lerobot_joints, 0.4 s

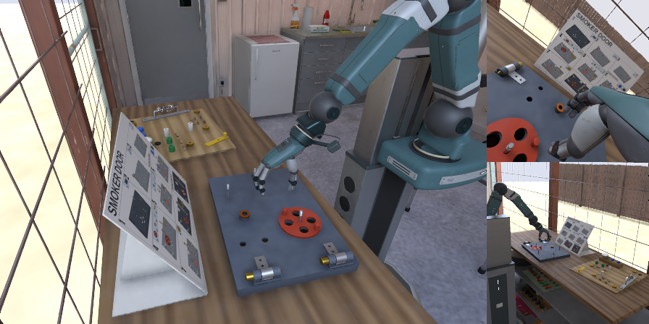R joints 95 17 123 3 5, 35 -505 112, 6 0 -100, -16 -99 0, 58, tips 15 11 125, 24 84 125, 6 84 125. Torso joints 630. Base. Camera 586 -805 581, -79 30 -53, 34 94 1
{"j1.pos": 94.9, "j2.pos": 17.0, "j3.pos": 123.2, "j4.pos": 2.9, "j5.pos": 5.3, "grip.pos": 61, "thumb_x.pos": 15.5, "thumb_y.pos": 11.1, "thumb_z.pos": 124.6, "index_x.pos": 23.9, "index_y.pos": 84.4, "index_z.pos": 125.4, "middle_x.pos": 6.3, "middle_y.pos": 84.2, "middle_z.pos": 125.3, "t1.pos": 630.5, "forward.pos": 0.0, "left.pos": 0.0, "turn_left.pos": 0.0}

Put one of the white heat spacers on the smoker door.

{"j1.pos": 101.8, "j2.pos": 26.5, "j3.pos": 108.0, "j4.pos": 8.4, "j5.pos": 1.1, "grip.pos": 38, "thumb_x.pos": 15.4, "thumb_y.pos": 20.3, "thumb_z.pos": 124.5, "index_x.pos": 23.9, "index_y.pos": 76.1, "index_z.pos": 125.5, "middle_x.pos": 6.3, "middle_y.pos": 74.8, "middle_z.pos": 125.4, "t1.pos": 630.5, "forward.pos": 0.2, "left.pos": 0.0, "turn_left.pos": 0.0}
